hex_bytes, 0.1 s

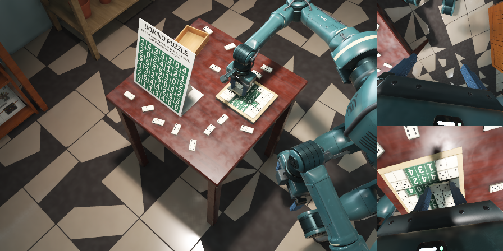R 156 1114 814, 0 100 1, -74 0 67, 47. L 239 919 325, 0 100 0, 18 0 -98, 110. Base. Camera 1879, -4 86 50, 100 4 0

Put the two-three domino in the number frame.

7FE80382B80B8097F1AA1800800800800800800000800800800
